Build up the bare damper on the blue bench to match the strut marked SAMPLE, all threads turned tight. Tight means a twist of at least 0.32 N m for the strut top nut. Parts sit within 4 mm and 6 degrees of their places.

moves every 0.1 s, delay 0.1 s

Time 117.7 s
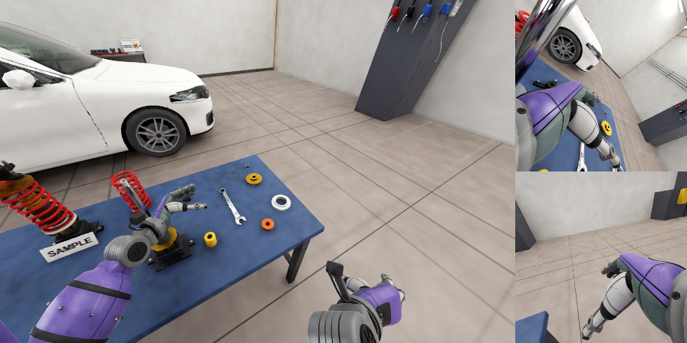C540 R562613287513577563599494487096t515488623i521606624m504606625r487607622e552606193 L452605345582517555557488419096t515512623i521394624m504394625r487393622e416599225

hold
L505496500
L511489499
L516481499500500501500
L519475499499500502500
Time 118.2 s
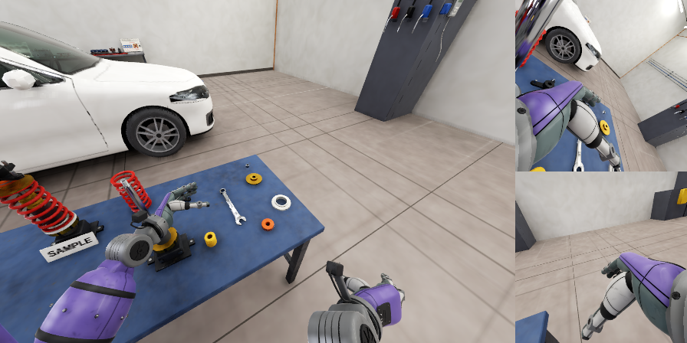C540 R562612287513576563599494487096t515488623i521606624m504606625r487607622e552606193 L456601345582518555557488419096t515512623i521394624m504394625r487393622e422602225

L518468500497499505500
L514462501496498508500
L509457501494498511500
L504456501493498513500
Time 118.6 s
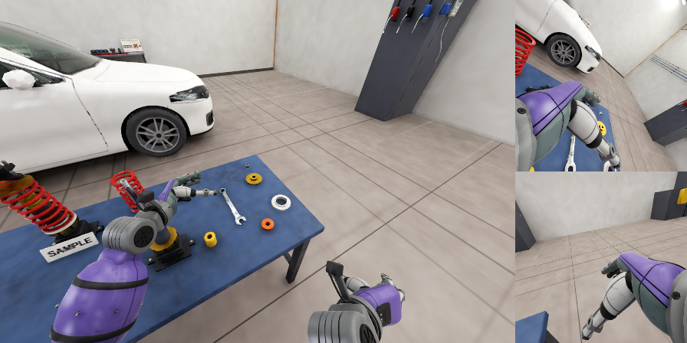C540 R562613287513576563599494487096t515488623i521606624m504606625r487607622e552606193 L462586345578530555560490421096t515512623i521394624m504394625r487393622e431606233

L499456503493497514500
L496456504492497514500
L490457506492497514500
L484459508492498514500
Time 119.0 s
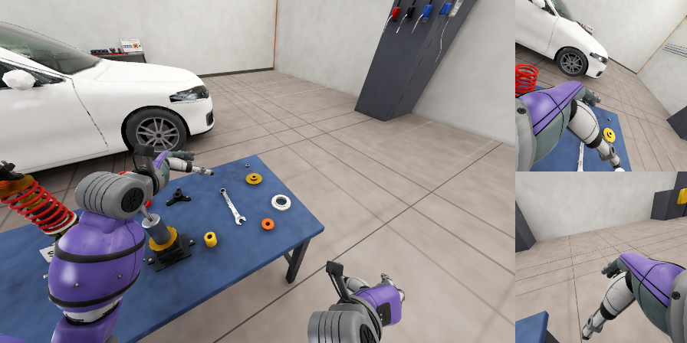C540 R562613287513576563599494487096t515488623i521606624m504606625r487607622e552606193 L460568347567550555566494425096t515512623i521394624m504394625r487393622e427601256

L476461511493498513500
L470467513493498511500
L467473514494498509500e476466530
L468479513496499507500
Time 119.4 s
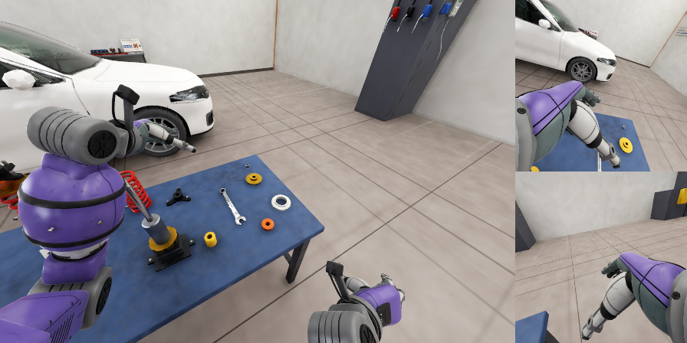C540 R562613287513576563599494487096t515488623i521606624m504606625r487607622e552606193 L447554352555566551569498428096t515512623i521394624m504394625r487393622e417586275

L474486510497499505500
L480489508498499504500
L488494505
hold
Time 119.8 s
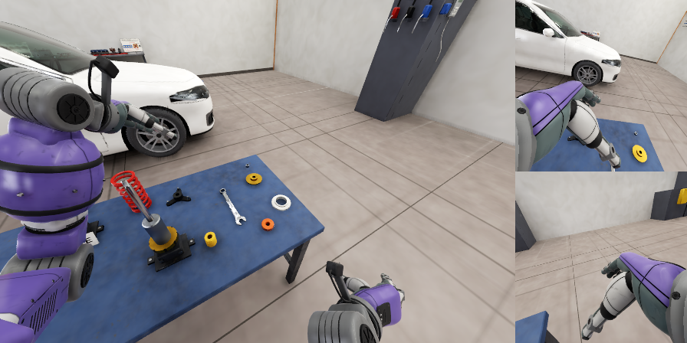C540 R562613287513576563599494487096t515488623i521606624m504606625r487607622e552606193 L438549356551571549570500428096t515512623i521394624m504394625r487393622e412580279

hold
hold
R501499501
R503497504503500498500
R507494509507500496500
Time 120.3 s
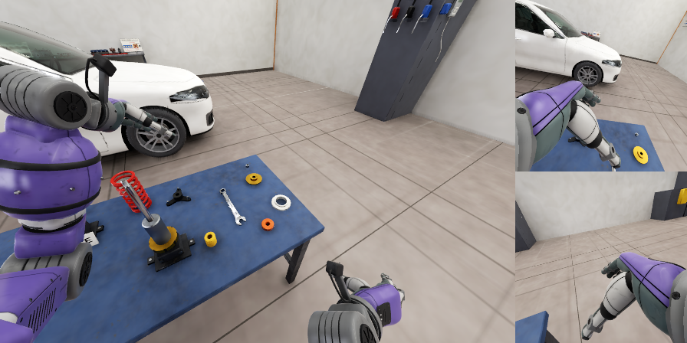C540 R562612287513576564599494487096t515488623i521606624m504606625r487607622e553606193 L438549356551571550570500428096t515512623i521394624m504394625r487393622e412580279

R512489514511500494500
R515483520516500492500e510500503
R517478525520499490500e512500504
R517472528523496488500e517499505
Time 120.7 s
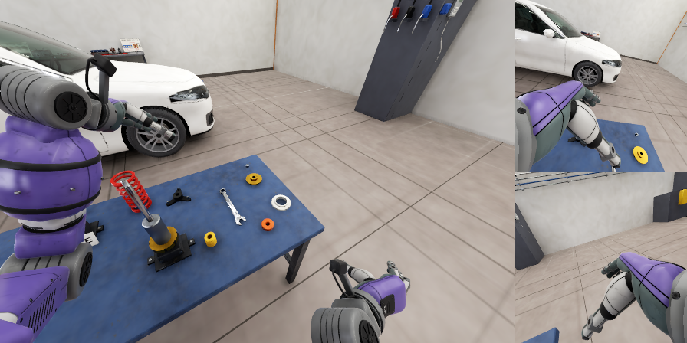C540 R568606294520561577598487485096t515488623i521606624m504606625r487607622e557606195 L438549356551571550570500428096t515512623i521394624m504394625r487393622e412580279

R515467531526492486500e522498506
R510464532528488486500e525497507
R504464532527484486500e526496508
R497467532525479485500e527494509
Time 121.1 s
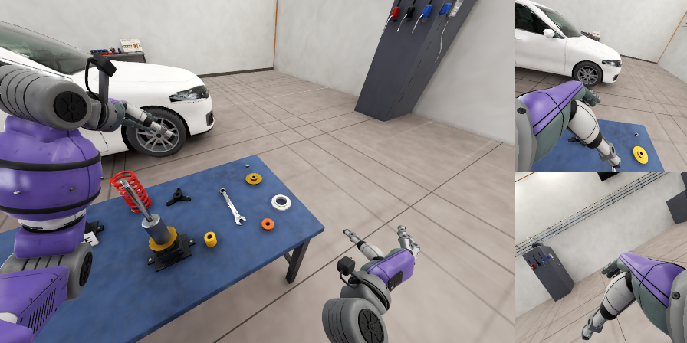C540 R573590309517523596595472490096t515488623i521606624m504606625r487607622e567604198 L438549356551571550570500428096t515512623i521394624m504394625r487393622e412580279

R491472530521475485500e529492509
R486481528515471486500e530490509
R484492526508468486500e531489510
R486506523500468487500e531487509
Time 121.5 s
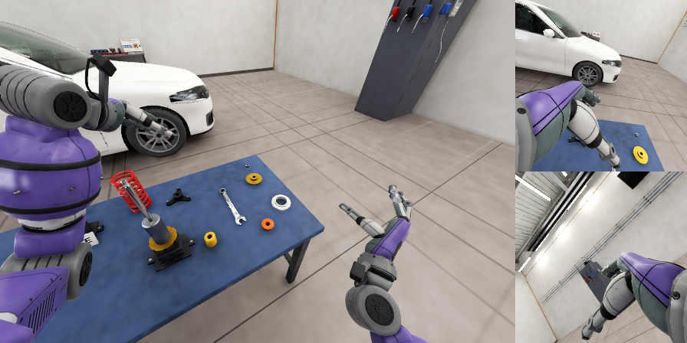C540 R568579322481497598586451515096t515488623i521606624m504606625r487607622e580601202 L438549356551571550570500428096t515512623i521394624m504394625r487393622e412580279

R492518521492470488500e531485510
R501529518484474490500e530484509
R512538515478478491500e529483509
R525542511474485492500e526482508
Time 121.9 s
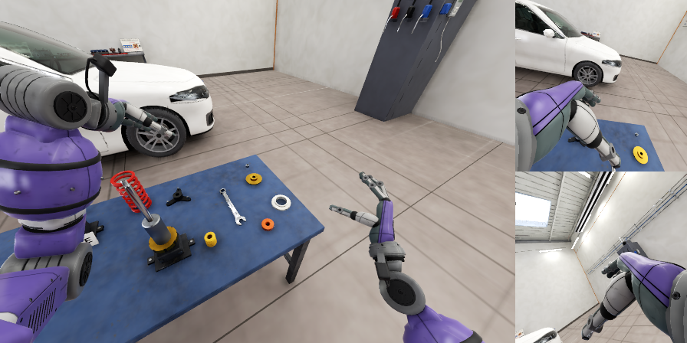C540 R564588330443516580562445556096t515488623i521606624m504606625r487607622e593594206 L438549356551571550570500428096t515512623i521394624m504394625r487393622e412580279

R537543507471492493500e523482507
R546541502470498494500e520483506
R554537499470504495500e518485505
R556530495473509496500e515486504
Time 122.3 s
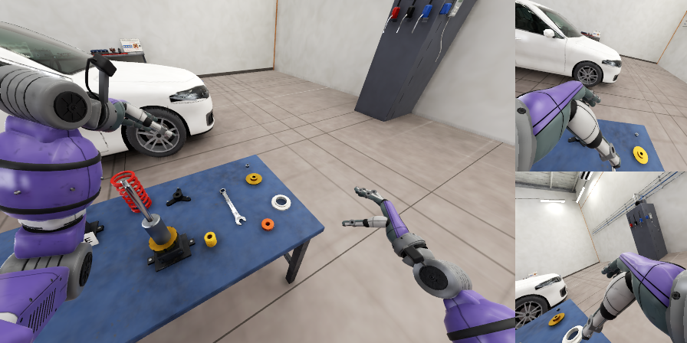C540 R581608331439552560552470580096t515488623i521606624m504606625r487607622e603586209 L438549356551571550570500428096t515512623i521394624m504394625r487393622e412580279

R554522493477511496500e512487504
R551516492480512496500e511488504
R546511491484512497500e509490503
R537507492488511498500e507492502
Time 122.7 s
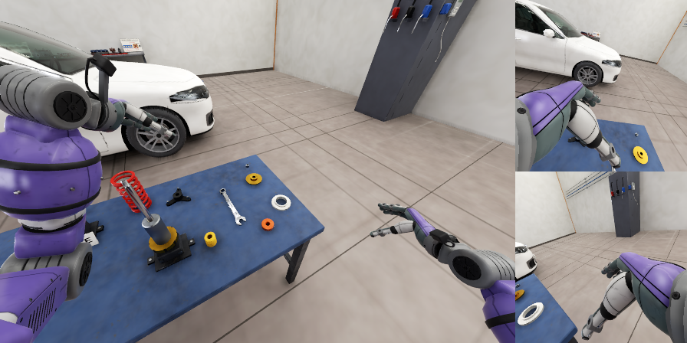C540 R604617328450572548564493576096t515488623i521606624m504606625r487607622e608580211 L438549356551571550570500428096t515512623i521394624m504394625r487393622e412580279

R526504494492508498500
R515503496495505499500
R505501498
R501500500
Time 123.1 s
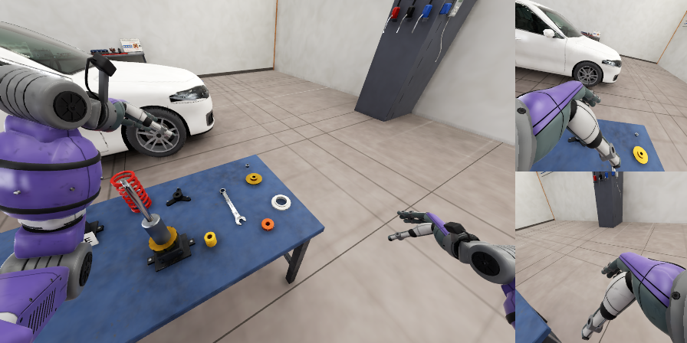C540 R614619325456577545572500570096t515488623i521606624m504606625r487607622e609579211 L438549356551571550570500428096t515512623i521394624m504394625r487393622e412580279

hold
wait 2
B502502508
B506507522
B510513538
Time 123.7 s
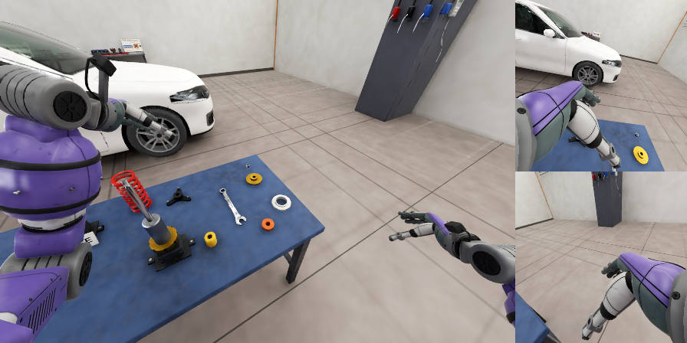C540 R614619325456577545572500570096t515488623i521606624m504606625r487607622e608579213 L438549356551571550570500428096t515512623i521394624m504394625r487393622e411580279

B514518552
B517522563
B518524569
B518524571
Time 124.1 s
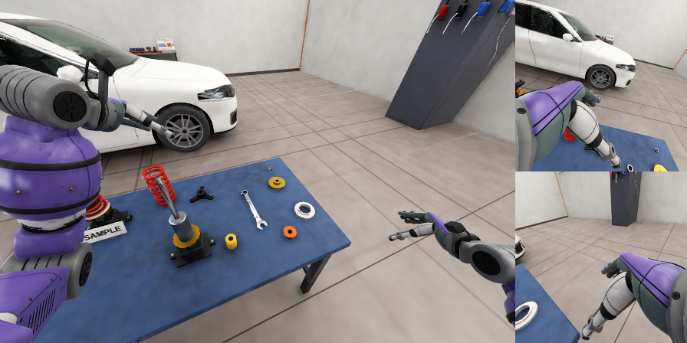C540 R614619325456577545572500570096t515488623i521606624m504606625r487607622e608579215 L438549356551571550570500428096t515512623i521394624m504394625r487393622e409580278

B517522567
B515519557
B512515545
B508510530
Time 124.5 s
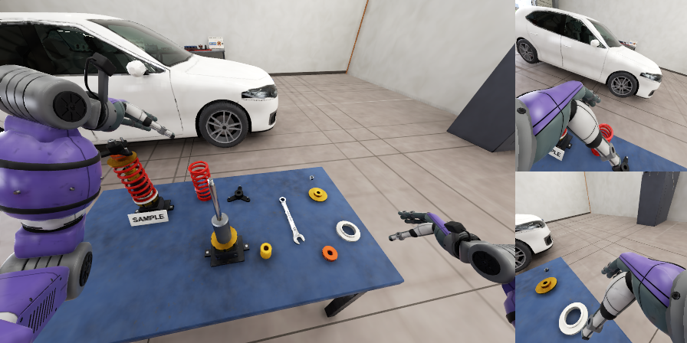C540 R614619325456578545572500570096t515488623i521606624m504606625r487607622e608579213 L438549356551570549570500428096t515512623i521394624m504394625r487393622e411580278

R501499499500500500500 B504505515
hold
hold
hold
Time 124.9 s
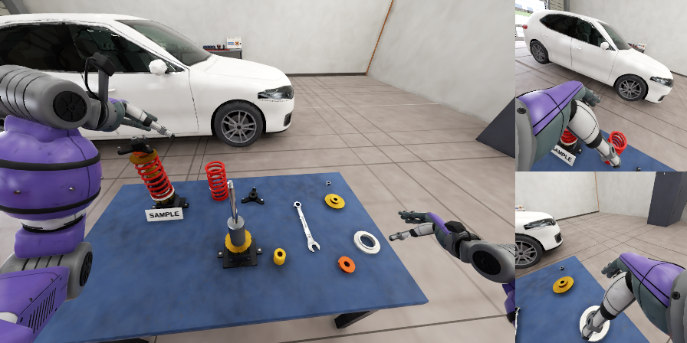C540 R614619325456578545572500570096t515488623i521606624m504606625r487607622e609579211 L438549356551570549570500428096t515512623i521394624m504394625r487393622e412580279

hold
hold
hold
hold
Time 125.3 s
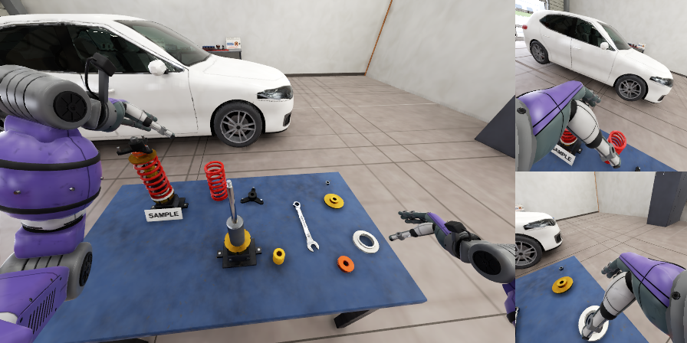C540 R614619325456578545572500570096t515488623i521606624m504606625r487607622e609579211 L438549356551571550570500428096t515512623i521394624m504394625r487393622e412580279

R500502500 L500502500
R500510499499500500500e497512500 L500510501499500500500e504511502
R499520498e495524500 L500520501e508522506
R499527499e495531500 L501526500e508529506
R500526500e495530501 L501526500e507530504
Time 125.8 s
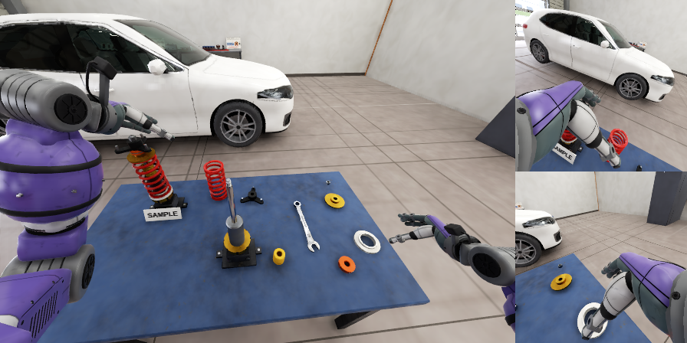C540 R613621322456578544572501570096t515488623i521606624m504606625r487607622e607582209 L438551354551571549570499428096t515512623i521394624m504394625r487393622e414583278

R501522501e496528501 L500522500e506527504
R501520501e497526501 L500520500e506525506
R500517501e497525501 L500517500e505522506
R500513501e497524500 L500514500e505520508
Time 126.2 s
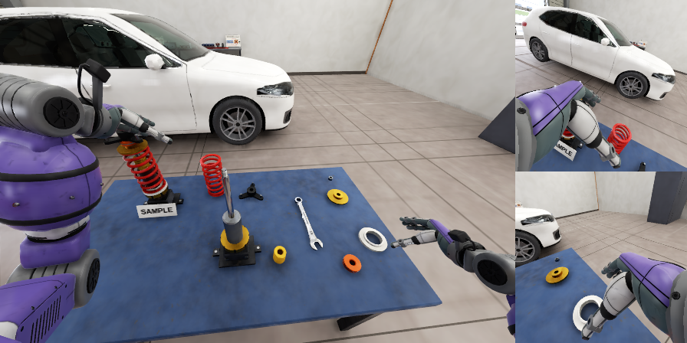C540 R613620320456578544572501570096t515488623i521606624m504606625r487607622e605584207 L437550351551571549570500428096t515512623i521394624m504394625r487393622e416584277

R500505501501500500500e498517500 L500506499501500500500e505513509
Re499507500 Le503504506
L500499500
hold
